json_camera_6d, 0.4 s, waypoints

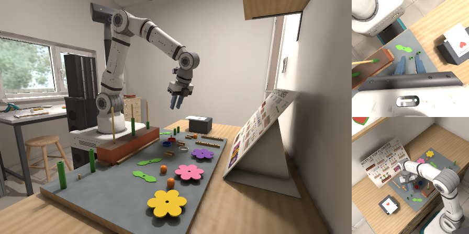R -3 -53 786, -26 81 53, 82 -10 57, 24. Camera 281, 2 -98 -21
{"arm": {"position": [-0.003, -0.053, 0.786], "rotation": [-0.514, -0.579, 0.633, 0.817, -0.103, 0.568], "gripper": 0.024}}

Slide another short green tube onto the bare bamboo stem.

{"arm": {"position": [-0.003, 0.063, 0.813], "rotation": [-0.516, -0.574, 0.636, 0.818, -0.108, 0.566], "gripper": 0.024}}
